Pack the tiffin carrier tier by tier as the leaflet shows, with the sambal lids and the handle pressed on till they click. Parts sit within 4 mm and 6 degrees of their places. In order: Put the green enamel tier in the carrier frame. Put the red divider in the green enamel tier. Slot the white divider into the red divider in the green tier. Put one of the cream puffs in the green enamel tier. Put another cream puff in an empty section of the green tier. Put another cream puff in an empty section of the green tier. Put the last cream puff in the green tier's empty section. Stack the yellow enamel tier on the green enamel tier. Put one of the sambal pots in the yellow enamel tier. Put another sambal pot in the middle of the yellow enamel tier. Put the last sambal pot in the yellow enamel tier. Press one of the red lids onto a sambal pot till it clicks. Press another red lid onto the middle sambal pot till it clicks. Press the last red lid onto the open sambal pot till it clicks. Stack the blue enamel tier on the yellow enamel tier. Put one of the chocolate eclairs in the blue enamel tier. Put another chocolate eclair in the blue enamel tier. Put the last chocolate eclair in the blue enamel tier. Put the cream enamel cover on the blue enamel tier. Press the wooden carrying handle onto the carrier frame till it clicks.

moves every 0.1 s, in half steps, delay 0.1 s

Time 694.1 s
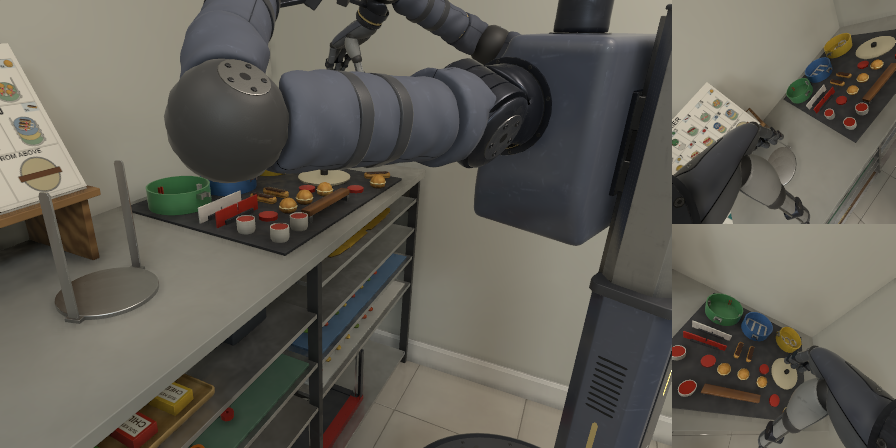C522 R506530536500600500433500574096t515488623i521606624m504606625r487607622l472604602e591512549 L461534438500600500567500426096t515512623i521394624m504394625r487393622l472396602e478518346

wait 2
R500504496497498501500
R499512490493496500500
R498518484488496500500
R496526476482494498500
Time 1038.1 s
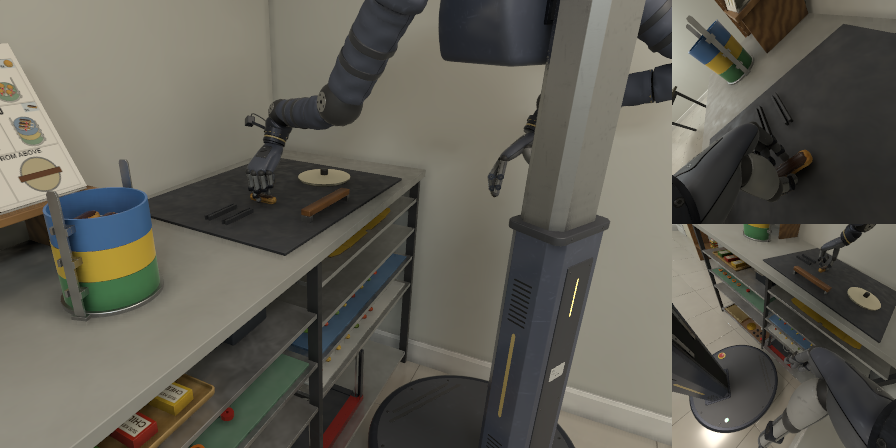C522 R615594533515592464403521513096t515488623i521606624m504606625r487607622l472604602e690519503 L451606555506599510551488585010t515472625i515436626m507457574r490460566l479461559e502538504

L500490500
L500474500t500491498i501507498m500500497r500500497l501500497e495502490
L500460500m500500497r500500497
L500450500t501492499m500500497l501499498
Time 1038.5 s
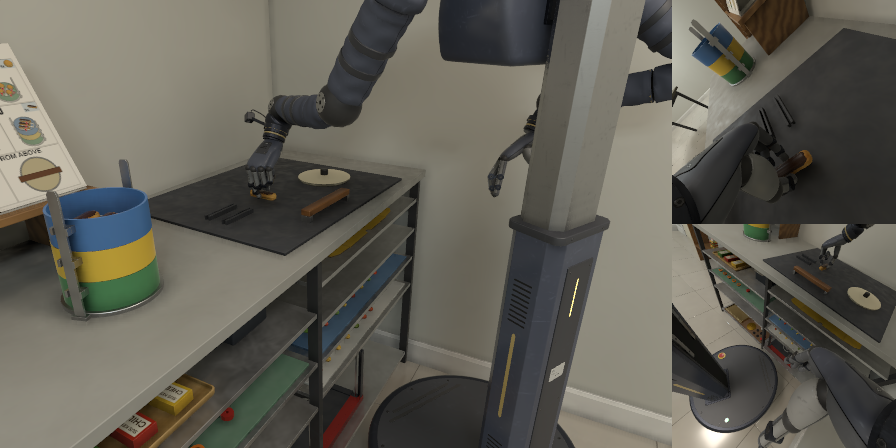C522 R615593533515592464403521513096t515488623i521606624m504606625r487607622l472604602e690519503 L451602554506599510551488585010t515471624i515436625m507457571r490460563l479461557e502538503

L500448500
L499454502m500500498r500499498l500499498
L500466500
L500476500
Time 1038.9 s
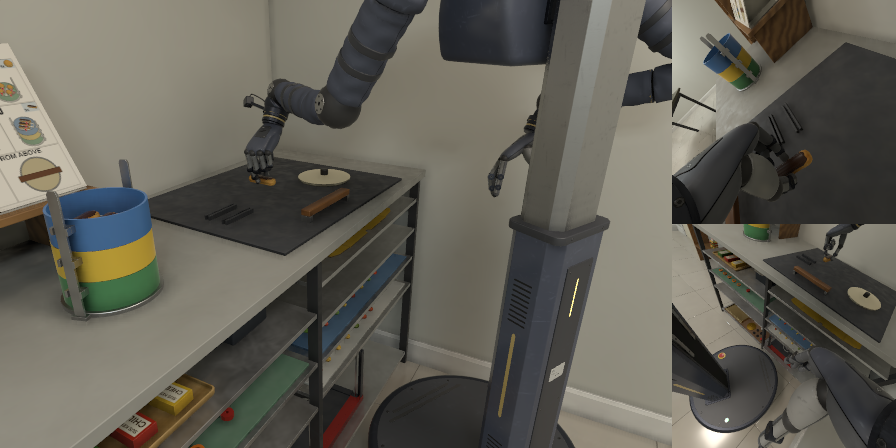C522 R615594533515592464403521513096t515488623i521606624m504606625r487607622l472604602e690519503 L451592555506599511551488585010t515471625i515436625m507456568r490459560l479460554e501539501

L500488500
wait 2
L500500500
L499498497
L494494484500504500500
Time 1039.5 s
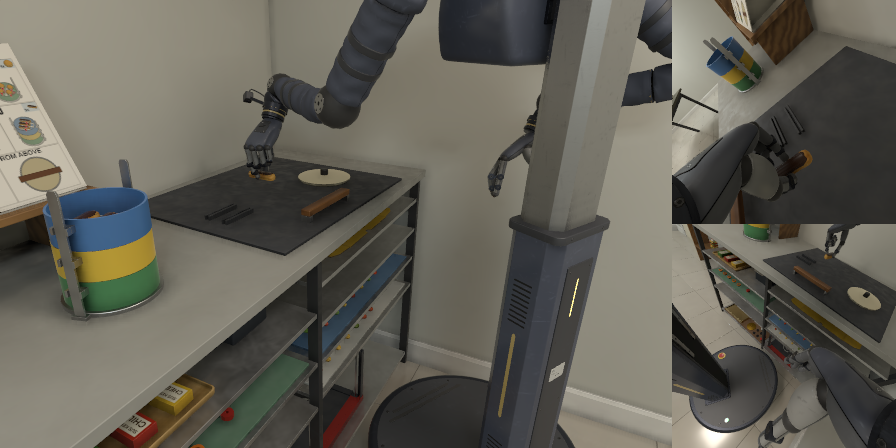C522 R615594533515592464403521513096t515488623i521606624m504606625r487607622l472604602e690519503 L451590555506599510551488585010t515471625i515436625m507456567r490459559l479460554e501539501

L487488468500510500500
L480480446500516500500
L472472429500522500500
L467466414500526500500e473518406
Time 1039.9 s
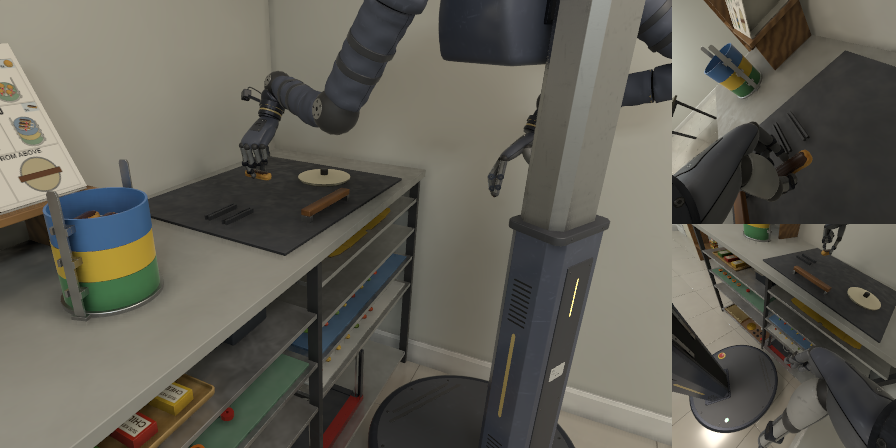C522 R615594533515592464403521513096t515488623i521606624m504606625r487607622l472604602e690519503 L448587546507599510558488580010t515471625i515436625m507456567r490459559l479460554e499543489

L464462408501528498500
L464462405501528498500
L464462405500528500500
L464460405500528500500
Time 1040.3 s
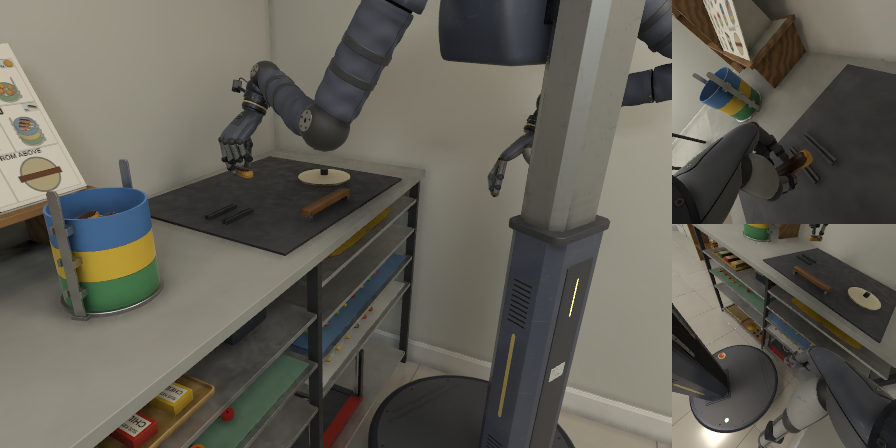C522 R615593533515592464403521513096t515488623i521606624m504606625r487607622l472604602e690519503 L441579526509599509574487566010t515471625i515436625m507456567r490459559l479460554e493544467

L462460404500528500500
L462462404500528500500e479474396
L462462404500528500500
L462460404500528500500
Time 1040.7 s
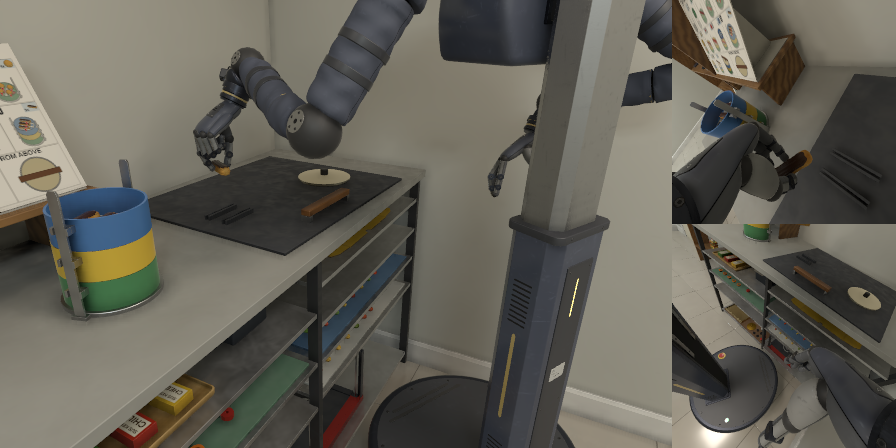C522 R615594533515592464403521513096t515488623i521606624m504606625r487607622l472604602e690519503 L434571508510599507585487552010t515471625i515436625m507456567r490459559l479460554e490541451

L464460405500530500500
L464460405500530500500
L465460403499528502500
L465460403499528502500
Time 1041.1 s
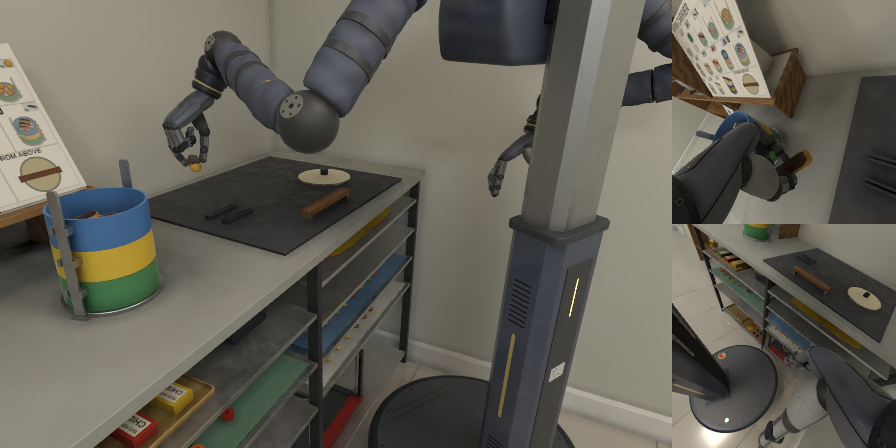C522 R615594533515592464403521513096t515488623i521606624m504606625r487607622l472604602e690519503 L425562485512599505595487529010t515471625i515436625m507456567r490459559l479460554e491531426

L464462405500528500500
L462466404498528499500
L461472401498528499500
L463484400500530500500
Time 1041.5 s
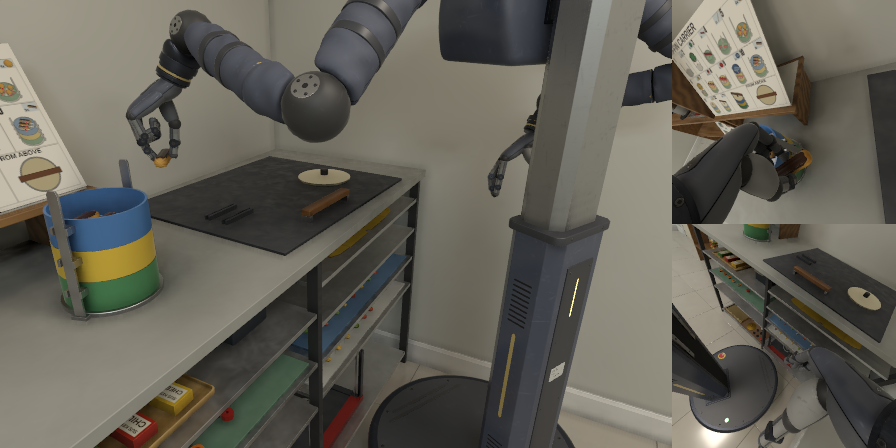C522 R615594533515592464403521513096t515488623i521606624m504606625r487607622l472604602e690519503 L418555467513599502599487511010t515471625i515436625m507456567r490459559l479460554e493526416

L464502401499530502500
L468532410499526502500
L472558425500522500500
L481572452500514500500
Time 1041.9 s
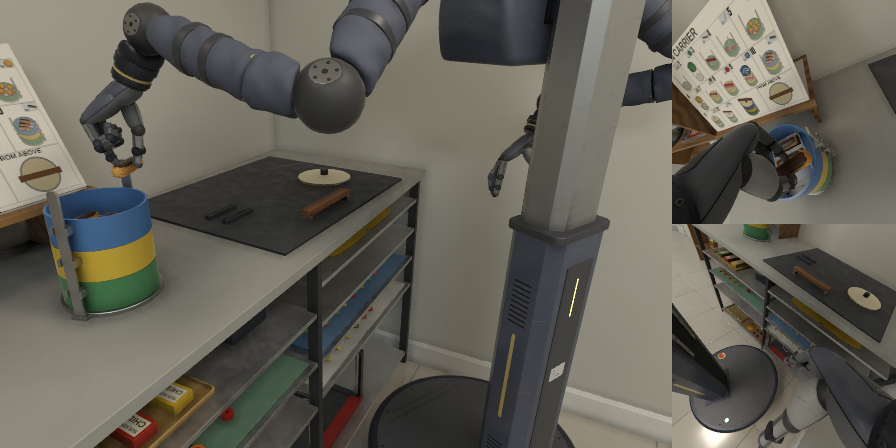C522 R615593533515592464403521513096t515488623i521606624m504606625r487607622l472604602e690519503 L410555446513599499599487490010t515471625i515436625m507456567r490459559l479460554e498522409

L491572477499508502500
L498556492
L501536498
L500518500
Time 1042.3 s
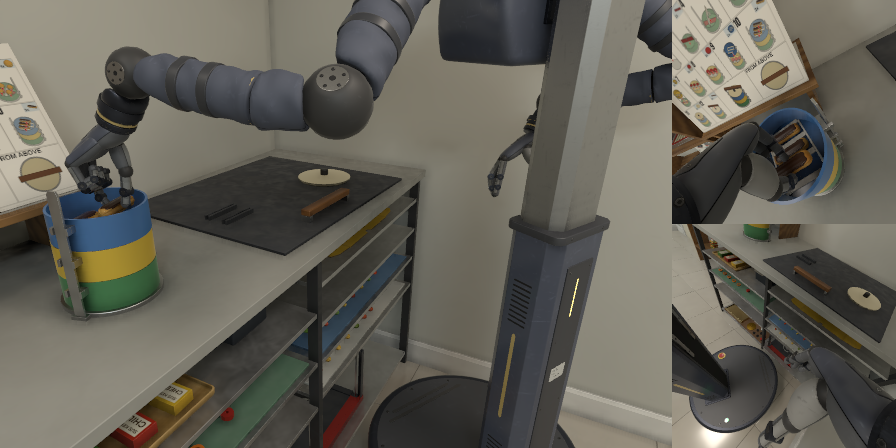C522 R615593533515592464403521513096t515488623i521606624m504606625r487607622l472604602e690519503 L408570439512599498598487483010t515471625i515436625m507456567r490459559l479460554e501524409

hold
hold
hold
hold
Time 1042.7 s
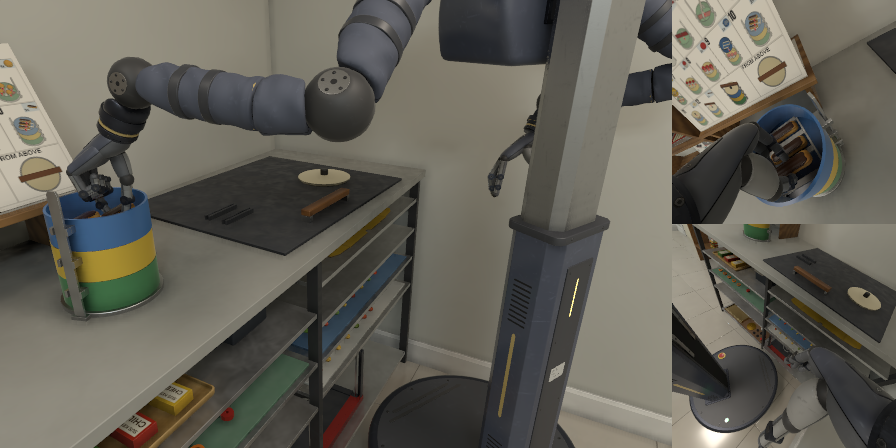C522 R615593533515592464403521513096t515488623i521606624m504606625r487607622l472604602e690519503 L407572439512599498598488483010t515471625i515436625m507456567r490459559l479460554e501525410

L502508501
L503516502
L502518501
L500516500502502501500
L500514500
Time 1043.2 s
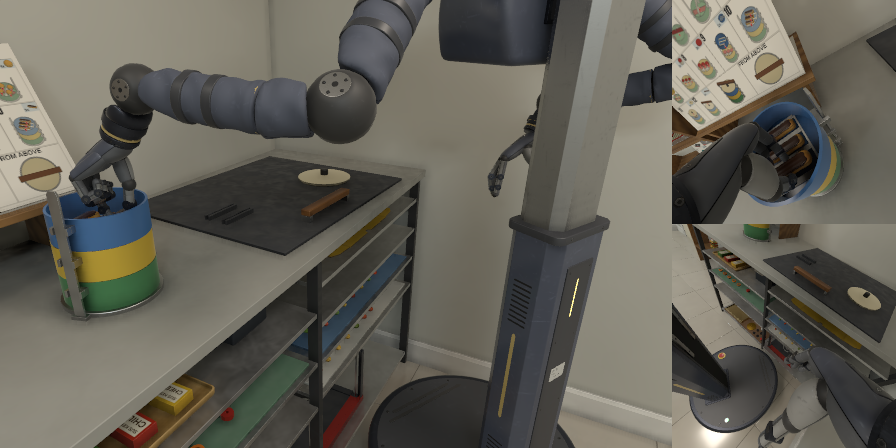C522 R615594533515592464403521513096t515488623i521606624m504606625r487607622l472604602e690519503 L408575439512599498598487483010t515471625i515436625m507456567r490459559l479460554e501526410

L502512501500500500500t501494498i501505499e499498497
L502508501t500498500i500502500
Lt500501500i500499500
Lt500502500i500497500
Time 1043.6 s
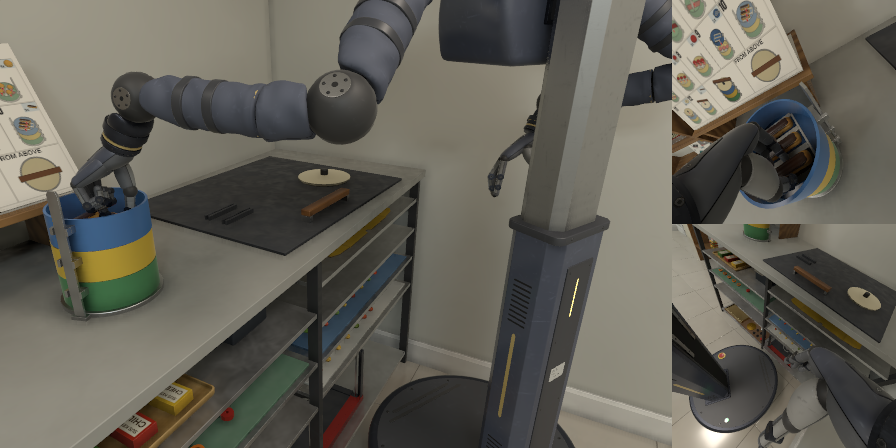C522 R615594533515592464403521513096t515488623i521606624m504606625r487607622l472604602e690519503 L408577440512599498598488482010t515472625i515437625m507456567r490459559l479460554e502526410

Lt500502500i500497500
Li500497500
Lt500501500
Li499496501
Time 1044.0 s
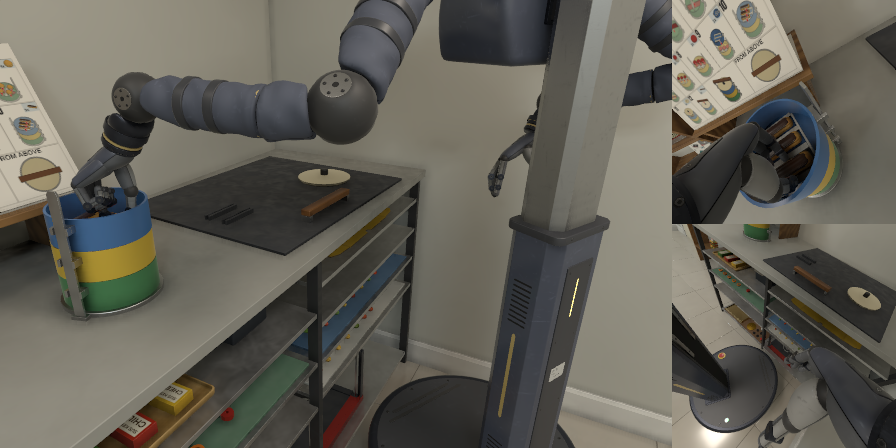C522 R615594533515592464403521513096t515488623i521606624m504606625r487607622l472604602e690519503 L408577439512599498598488482013t515474625i515436625m507456567r490459559l479460554e502526410

hold
Li499496501
Li499496501
Li500495501
Li500495500
L498500499
L498490499i499495500
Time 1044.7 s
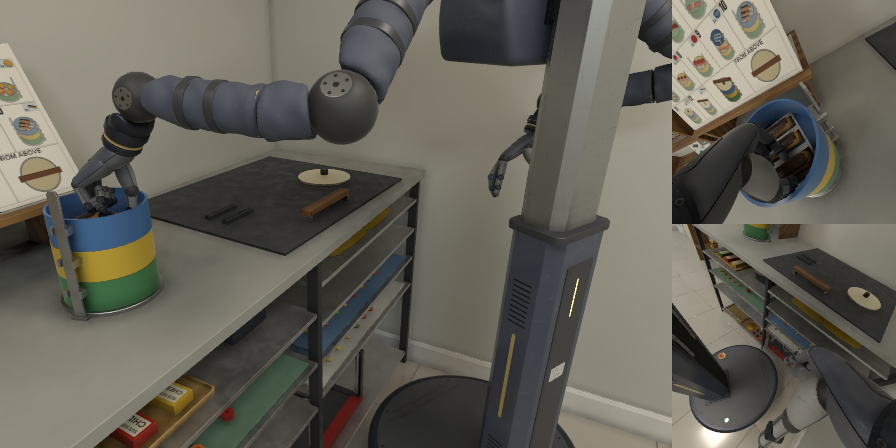C522 R615594533515592464403521513096t515488623i521606624m504606625r487607622l472604602e690519503 L408577439512599498598488482015t515474625i515433625m507457567r490459559l479460554e502526410

L497474501
L499458502
L502448501i500502500m500500501r500500501l500500501
L501454498i500504500m500500504r500500502
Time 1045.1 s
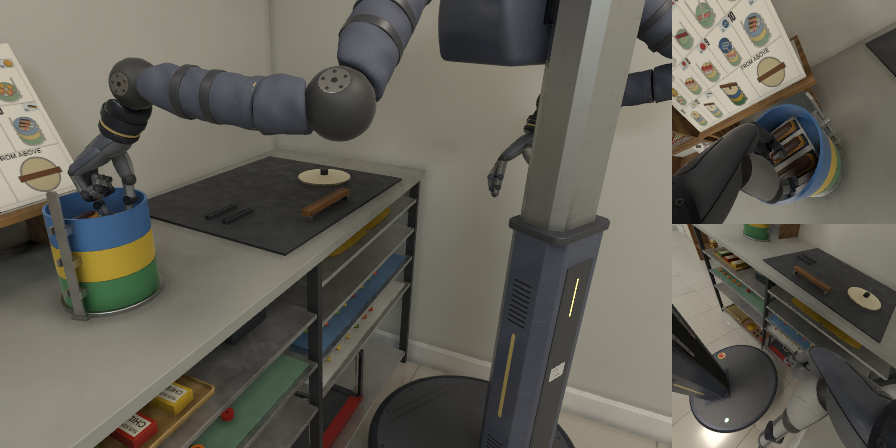C522 R615593533515592464403521513096t515488623i521606624m504606625r487607622l472604602e690519503 L408571440512599498598488482016t515474625i514429625m507457567r490459559l479460554e501524409

L500468500t500499499m500500502l500500503
L500484500m499500502r500500502l500500503
Lt500499500i500501500m499500502r500500502l500500502
L500500500r500500502l500500502
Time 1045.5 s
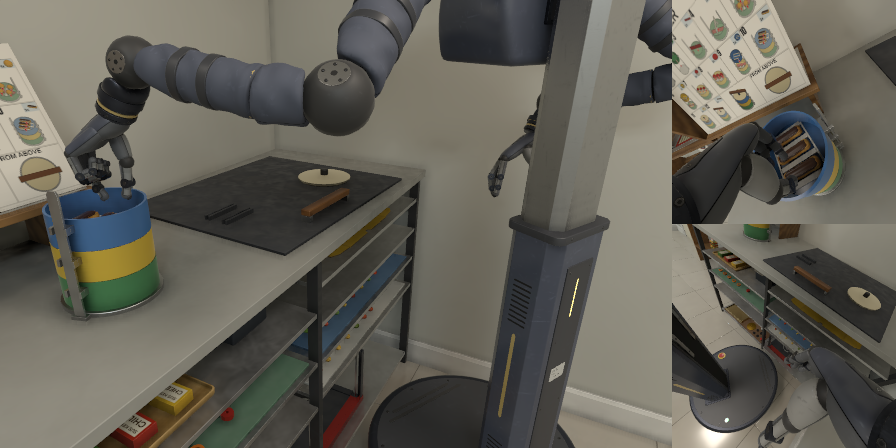C522 R615593533515592464403521513096t515488623i521606624m504606625r487607622l472604602e690519503 L408565439512599498598488482014t515473624i515433625m506457571r490459563l478460557e500522408

Lm500500502r500500502
Lm500500502r500500502
Lm500500502r500500502l500501501
Lm500500502
Lm500499502
hold
Lt500503500i500496501m500499504
Lt500514502i500483502m499497519
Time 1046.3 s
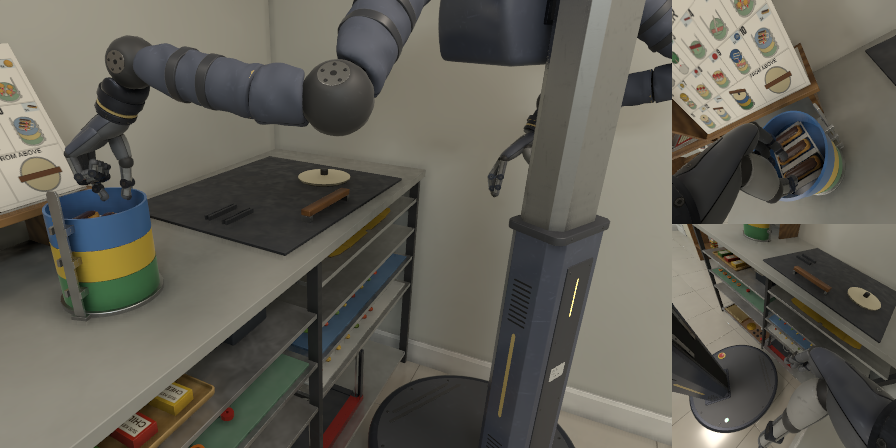C522 R615593533515592464403521513096t515488623i521606624m504606625r487607622l472604602e690519503 L408565440512599498598488482015t515474625i515432626m506457575r490459566l478461559e500522408

Lt500528501i505471501m498476541
Lt500531499i508471498m497454545
Lt500525496i507480497m499449528
Lt500513497i504490498m502463509
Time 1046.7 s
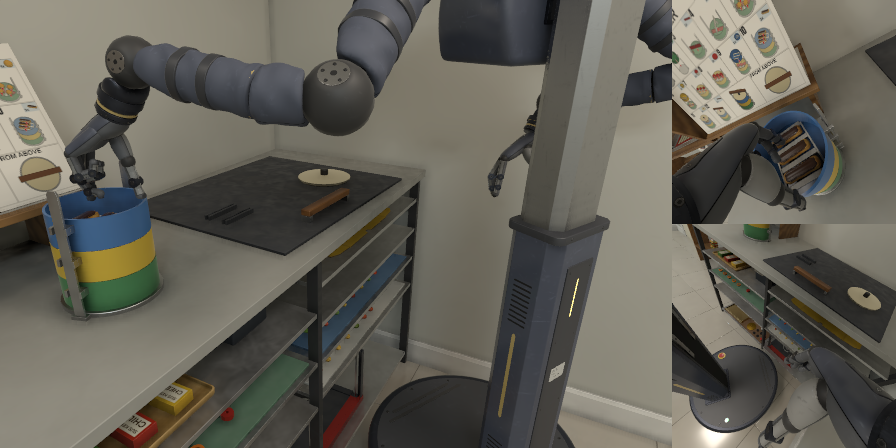C522 R615593533515592464403521513096t515488623i521606624m504606625r487607622l472604602e690519503 L408565440512599498598488482085t515507625i522398625m504414625r490459566l478461559e500522408

Li502496499m503479500
hold
L500498500t500497501i501504501m501503499
L502484504t500489501i500512501m500511500
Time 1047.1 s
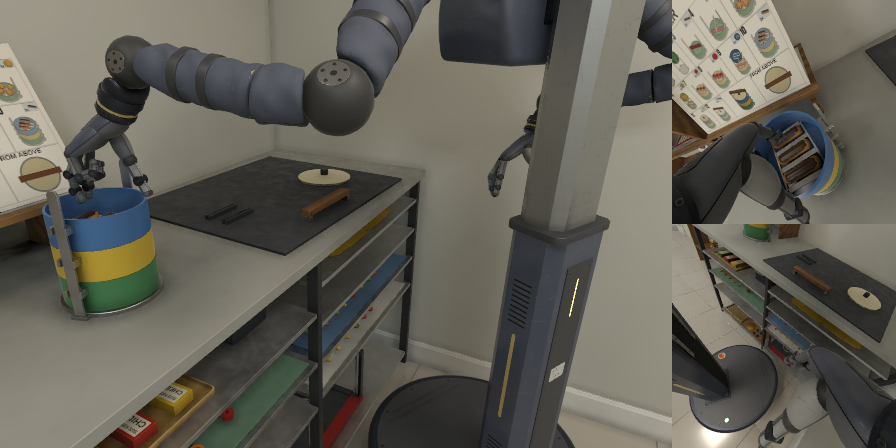C522 R615593533515592464403521513096t515488623i521606624m504606625r487607622l472604602e690519503 L408565440512599498598488482096t515512623i524395625m506394625r490459566l478461559e500522408

L508468510500502500500i500513500m500512500
L523462531500504500500t500488500i500510499m500512500
L542468553500506500500t500489500i500511500m500512500
L558482573501508503500t500487500i500513500m500512500
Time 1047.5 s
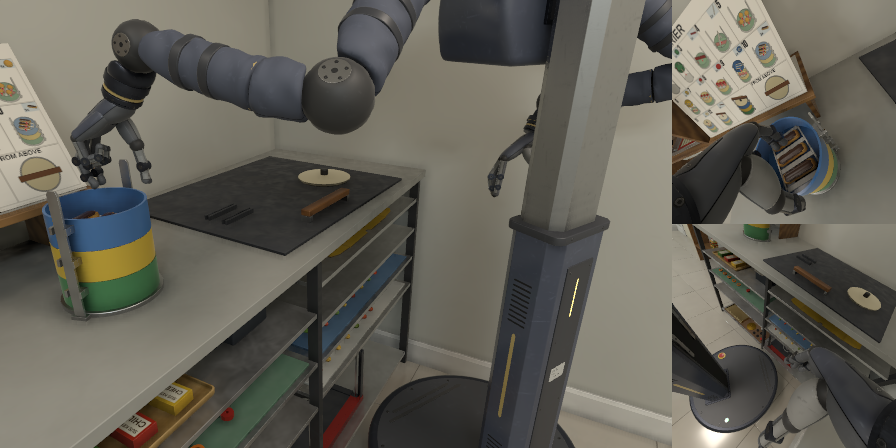C522 R615593533515592464403521513096t515488623i521606624m504606625r487607622l472604602e690519503 L413558446512599498597488480069t515496624i524412625m506412625r490459566l478461559e501522407

L566496586501510503500t500487500i500513500m500512500
L568506589502510501500t500489500i500512500m500512500
L566512590502510501500t500490500i500505500m500505500
L567518588500510500500t500498500i500504500m500505500e510516511
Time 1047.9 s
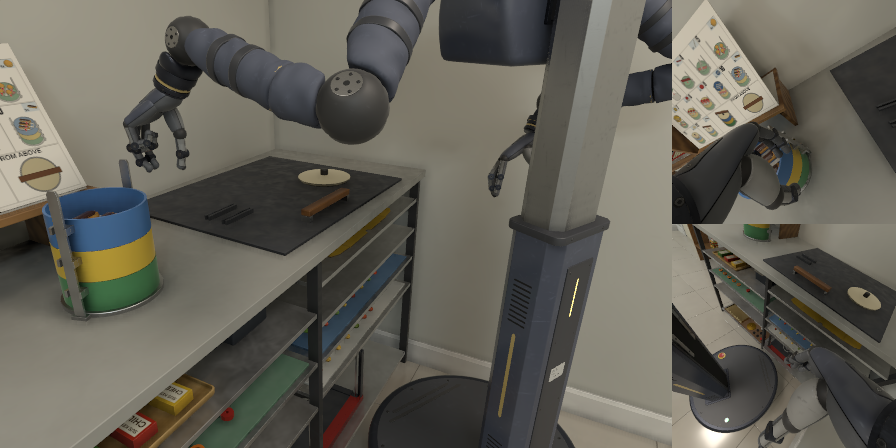C522 R615594533515592464403521513096t515488623i521606624m504606625r487607622l472604602e690519503 L427559464509600498596490473040t515481624i524427625m506426625r490459566l478461559e506526409

L567522588500510500500t500497500e506516513
L567524588502508501500t500499500m500502500l501500500
L564522589502508501500t500494499i500503500m500502499r500500498l501500498
L563520591502510501500t500499500i500501500m500501500r500500501l501500500
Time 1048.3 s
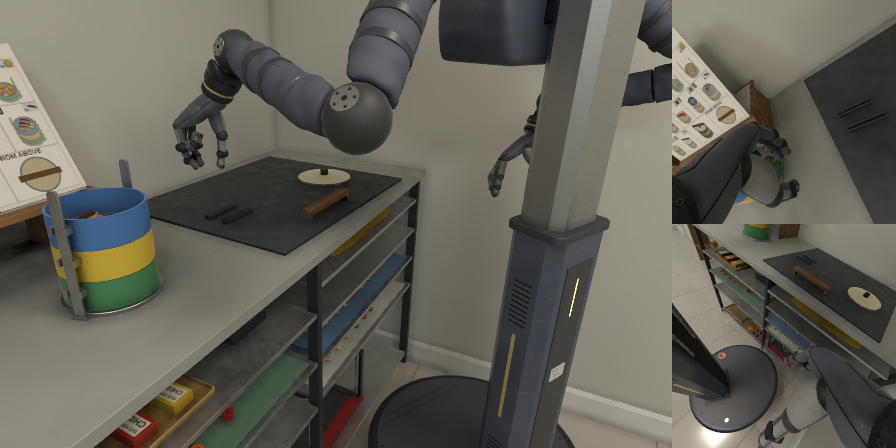C522 R615593533515592464403521513096t515488623i521606624m504606625r487607622l472604602e690519503 L441563483508600497594491467034t515478624i524430625m506429625r491459565l479461559e507531413

L559522593502510501500t500499500i500499500m500499500l500500501
L558522595502510501500m500499500
L555522595502510501500
L552522596502510501500
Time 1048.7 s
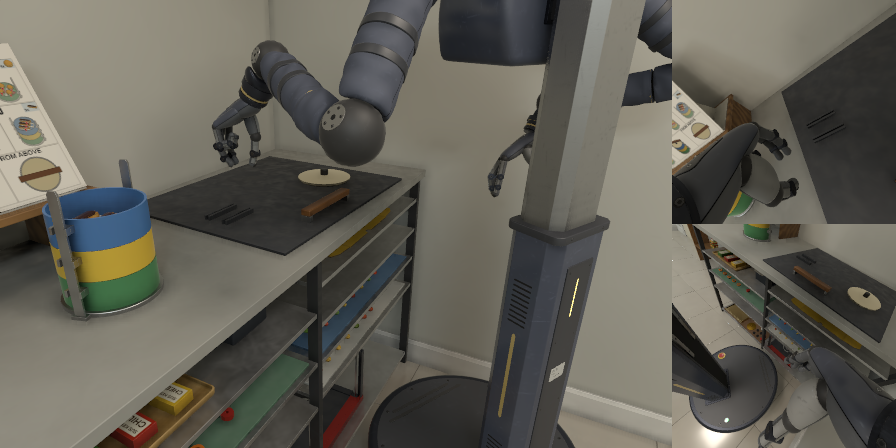C522 R615593533515592464403521513096t515488623i521606624m504606625r487607622l472604602e690519503 L454568503507600497591493460034t515478624i524429625m506429625r491459566l479461560e505538423

L550522599502510501500
L549522601502510501500
L547522600502510501500
L546524599502510501500
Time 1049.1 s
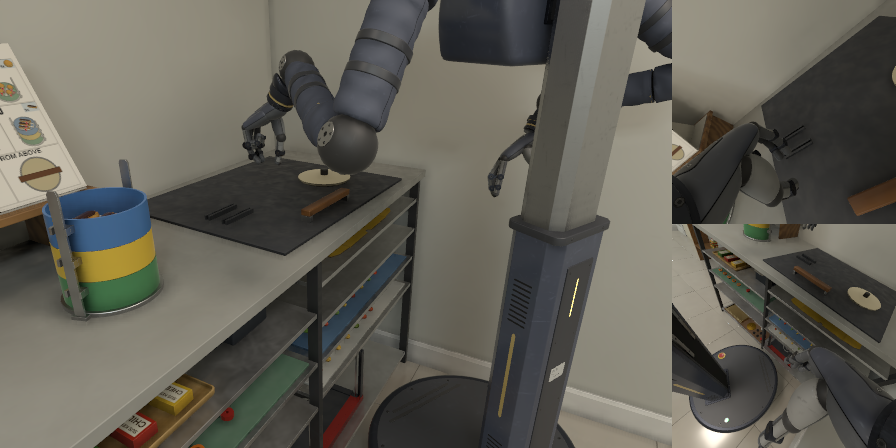C522 R615593533515592464403521513096t515488623i521606624m504606625r487607622l472604602e690519503 L464573525505600497588494453034t515478624i524429625m506429625r491459566l479461560e505545440

L544522602501510503500
L541522603501510503500
L541522603503510502500
L539522602503510502500e507508581
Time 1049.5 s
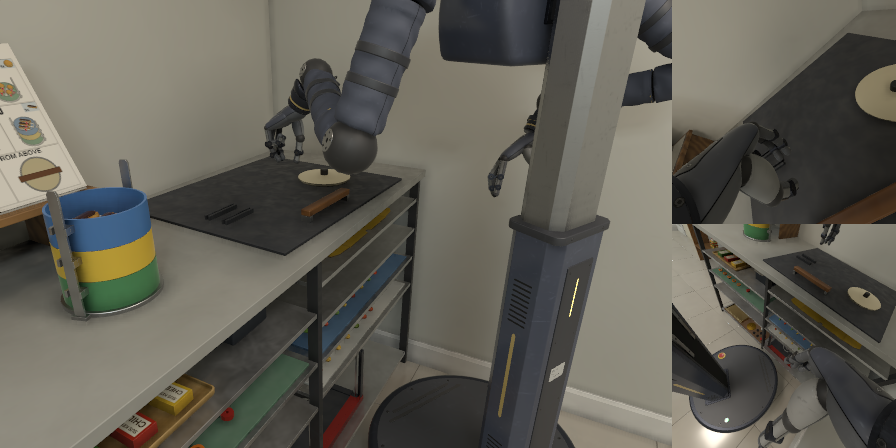C522 R615594533515592464403521513096t515488623i521606624m504606625r487607622l472604602e690519503 L473578547504600498585496447034t515478624i524429625m506429625r491459566l479461560e507550458

L538522603502510501500e506504583
L535522604502510501500e507498585
L535520604503510502500e488488581
L535520604503510502500e463476579
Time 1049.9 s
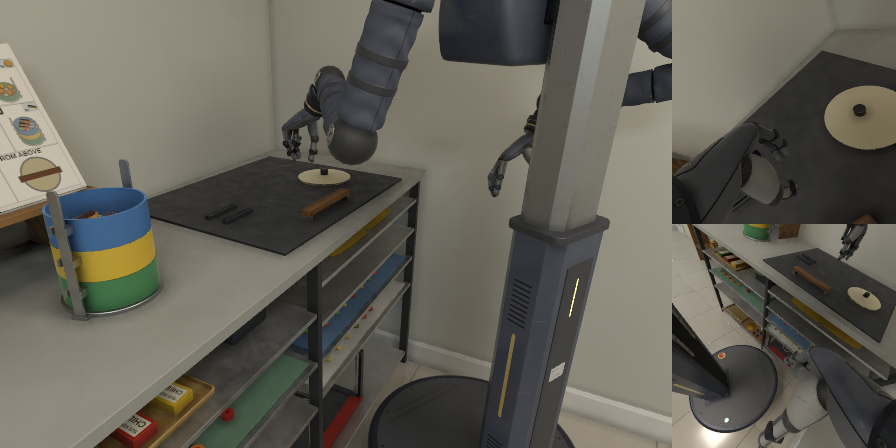C522 R615593533515592464403521513096t515488623i521606624m504606625r487607622l472604602e690519503 L481582569502600498581497441034t515478624i524429625m506429625r491459566l479461560e507549476

L531522603502508501500e457466582
L529522602502508501500e481468588
L529522602503510499500e510472588
L530520593503508499500e522474581
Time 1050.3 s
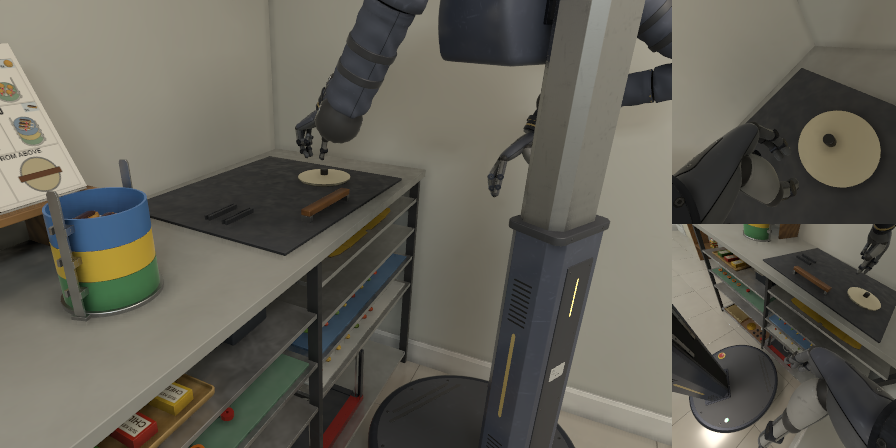C522 R614594533515592464403521513096t515488623i521606624m504606625r487607622l472604602e690519503 L487587592501600499576498435034t515478624i524429625m506429625r491459566l479461560e503543495

L524514580503506502500
L517510559503506502500
L510508535
L504506517
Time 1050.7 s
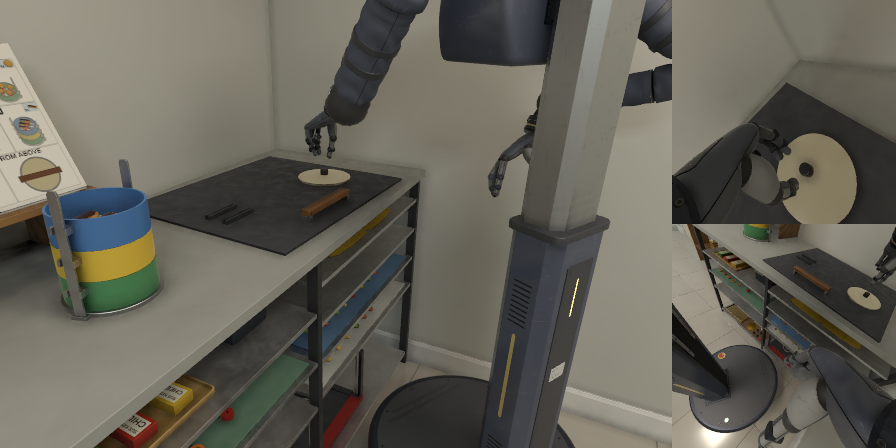C522 R615594533515592464403521513096t515488623i521606624m504606625r487607622l472604602e690519503 L491590605500600500574500432034t515478624i524429625m506429625r491459566l479461560e507538507

hold
hold
L501500498
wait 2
L498516499
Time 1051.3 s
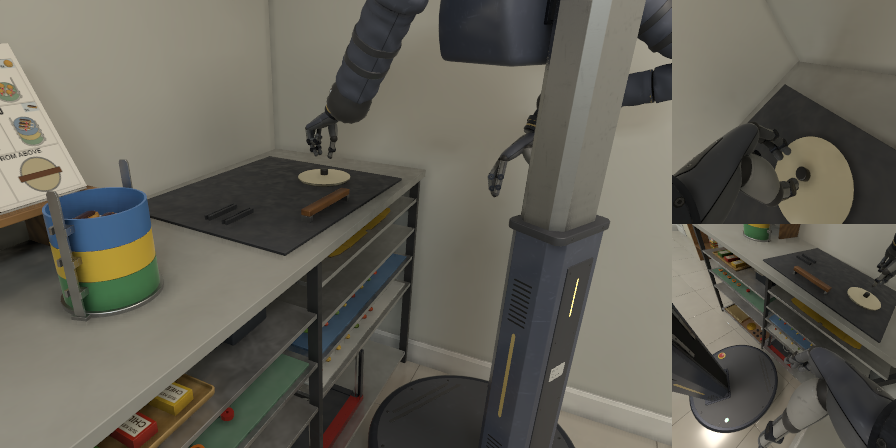C522 R615594533515592464403521513096t515488623i521606624m504606625r487607622l472604602e690519503 L491590606500600500574500432034t515478624i524429625m506429625r491459566l479461560e507537508

L499534497
L501550498
L503556499
L500548500
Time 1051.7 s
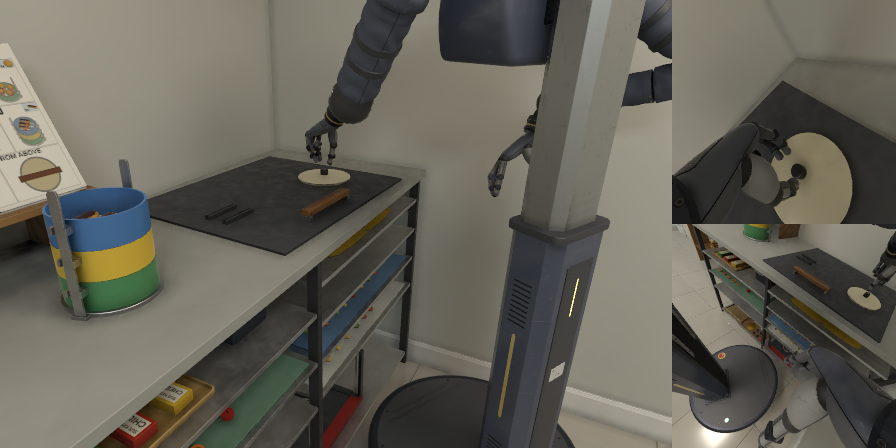C522 R615594533515592464403521513096t515488623i521606624m504606625r487607622l472604602e690519503 L491598606500600500574500432034t515478624i524429625m506429625r491459566l479461560e509538509

L500532500e497494508
L500516500
hold
L499504497498500499500
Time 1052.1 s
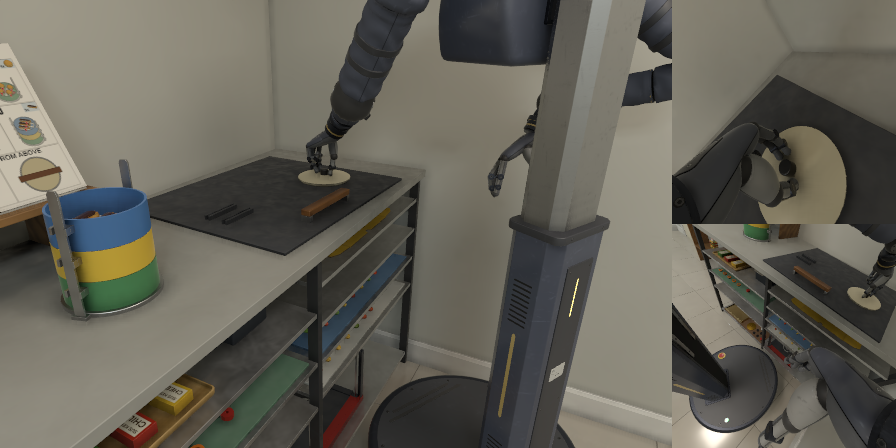C522 R615593533515592464403521513096t515488623i521606624m504606625r487607622l472604602e690519503 L492604606500600500574500432034t515478624i524429625m506429625r491459566l479461560e509537510

Lt500496500i500504500m500503500
Lt500495500m500504500
Li500505500m500504500
Lt500495500i500505500m500504500
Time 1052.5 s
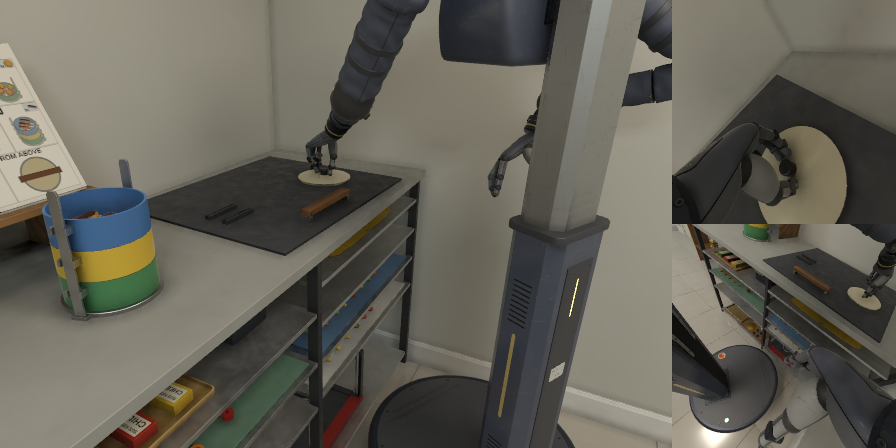C522 R615594533515592464403521513096t515488623i521606624m504606625r487607622l472604602e690519503 L492603606500600500574500432029t515475624i524431625m506432625r491459566l479461560e509537510

L499506497t500495500i500505500m500504501
Lt500495500i500506500m500504501
Lt500494500i500507500m500505500
Lt500499500i500507500m500506500
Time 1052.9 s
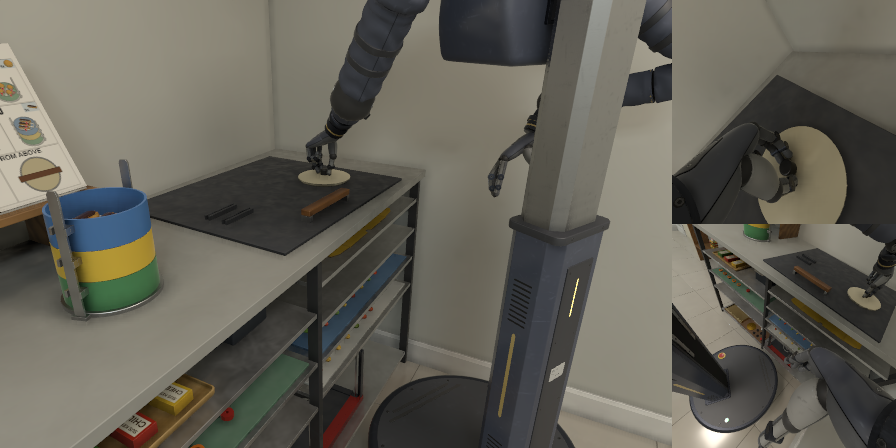C522 R615594533515592464403521513096t515488623i521606624m504606625r487607622l472604602e690519503 L492603606500600500574500432021t515472625i524436626m506436626r491459566l479461560e509537510

Li500507499m500506499
Lt500499499i499509499m500500499
Lt500495499i499503499m500502499
Lt501488497i499504498m500505498r500500498l500500499
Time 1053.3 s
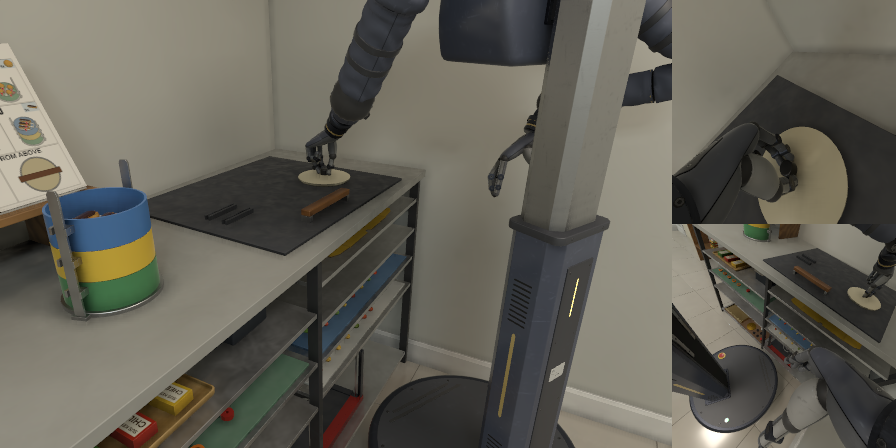C522 R615594533515592464403521513096t515488623i521606624m504606625r487607622l472604602e690519503 L491603606500600500574500432018t515473625i524442626m506439625r491459566l479461560e509537510

Lt501481495i498507497m499508497r499500497l500500497
Lt502479494i498509497m499509497l501500497
L499506497i498510497m499510496r500500497
L499496497r500500497l501499498
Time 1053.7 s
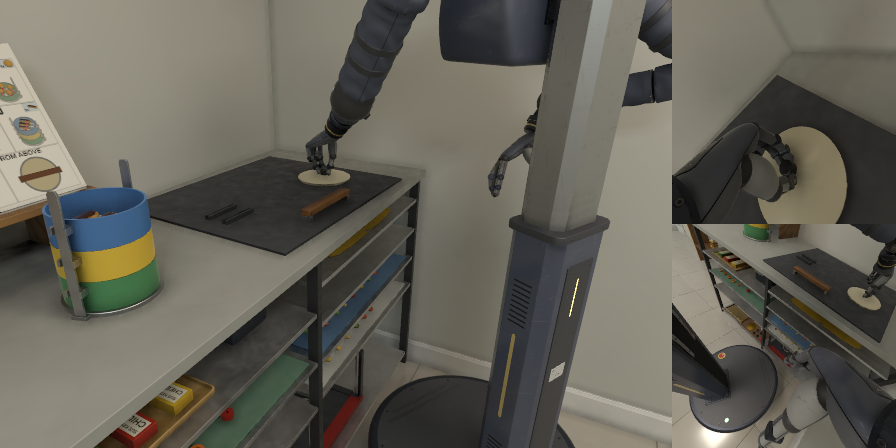C522 R615594533515592464403521513096t515488623i521606624m504606625r487607622l472604602e690519503 L492603606500600500574500432015t515471625i524441626m506440626r490460563l479461557e509537510

L499484497l500500498
L500466500r500500497l500500498
L500454500m500509496l500500498
L501452498
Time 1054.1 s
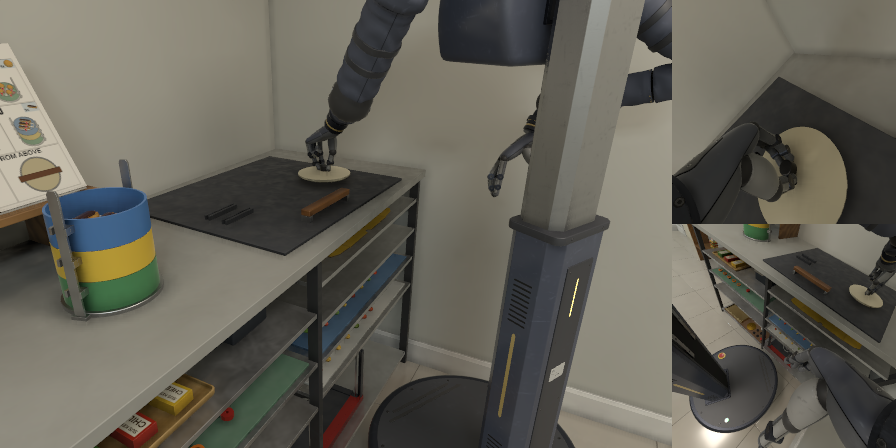C522 R615593533515592464403521513096t515488623i521606624m504606625r487607622l472604602e690519503 L491597606500600500574500432015t515471625i524441626m506440625r490460560l479460554e507537508

L500458500r500499497l500499498
L500468500
L500478500
L500488500r500499499l500499499
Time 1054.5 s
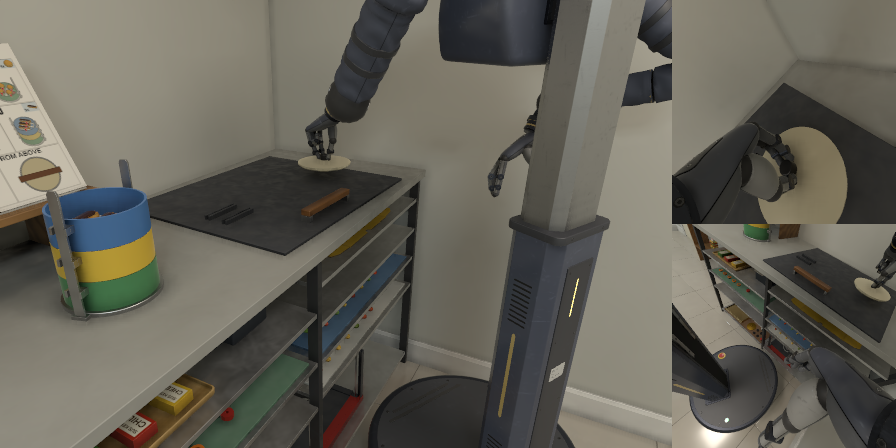C522 R615593533515592464403521513096t515488623i521606624m504606625r487607622l472604602e690519503 L492591606500600500574500432015t515471625i524441626m506440625r490459557l478459552e506537508

hold
hold
Lt501481494r499499499
L499498497
L490494486
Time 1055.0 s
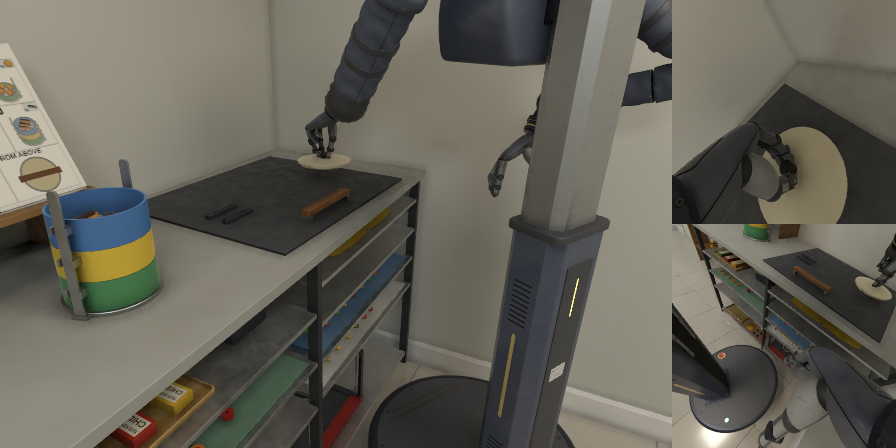C522 R615594533515592464403521513096t515488623i521606624m504606625r487607622l472604602e690519503 L491590605500600500574499432015t515471625i524441626m506440625r490458556l478458551e506537508

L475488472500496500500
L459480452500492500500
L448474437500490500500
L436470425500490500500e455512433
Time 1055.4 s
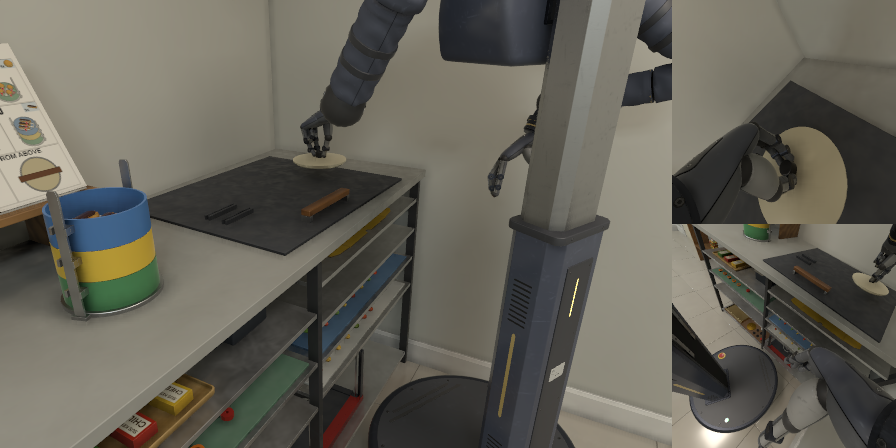C522 R615594533515592464403521513096t515488623i521606624m504606625r487607622l472604602e690519503 L485587598500600500576500435015t515471625i524441626m506440625r490457556l478458551e501540499

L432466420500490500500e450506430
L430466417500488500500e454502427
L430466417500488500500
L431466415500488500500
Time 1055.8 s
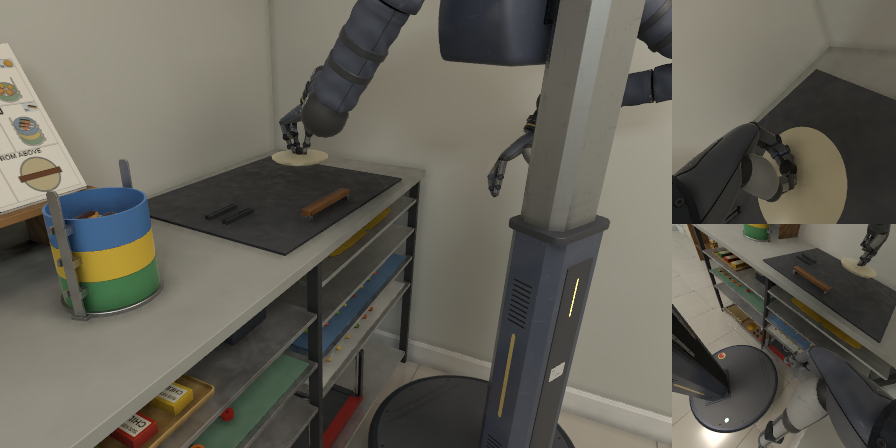C522 R615593533515592464403521513096t515488623i521606624m504606625r487607622l472604602e690519503 L471580581500600501581500442002t515462622i523446624m506445624r490457556l478458551e491541483

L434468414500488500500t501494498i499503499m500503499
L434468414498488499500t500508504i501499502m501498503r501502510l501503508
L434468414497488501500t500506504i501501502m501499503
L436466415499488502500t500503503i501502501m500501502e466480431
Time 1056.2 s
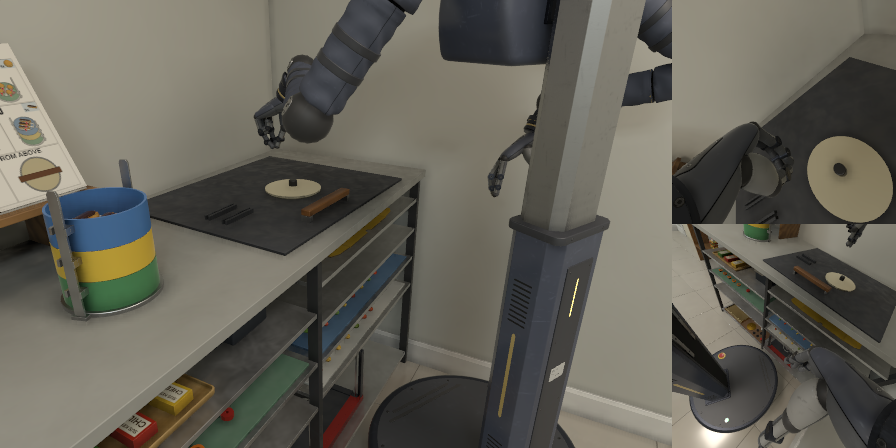C522 R615594533515592464403521513096t515488623i521606624m504606625r487607622l472604602e690519503 L456573563500600501586500449000t515460623i523447625m506447624r490459562l479461556e485539468

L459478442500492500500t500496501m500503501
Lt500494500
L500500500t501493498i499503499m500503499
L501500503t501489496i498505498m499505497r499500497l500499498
